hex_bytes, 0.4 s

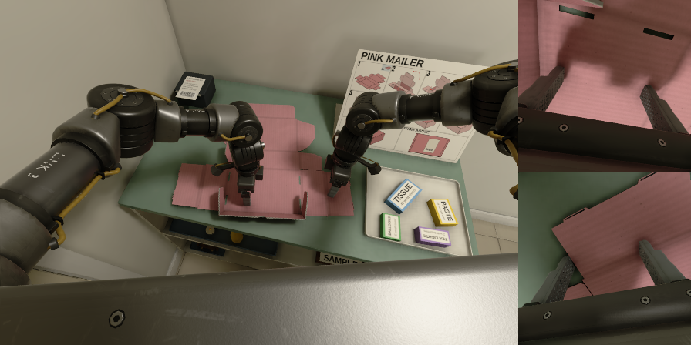R 238 712 374, -1 100 -5, -26 -5 -96, 85. L -34 713 355, 0 100 0, 6 0 100, 100. Base. Camera 728, 0 87 50, 100 0 0

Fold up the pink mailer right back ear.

7CA8376998008008003B8800800800800800800171800800800
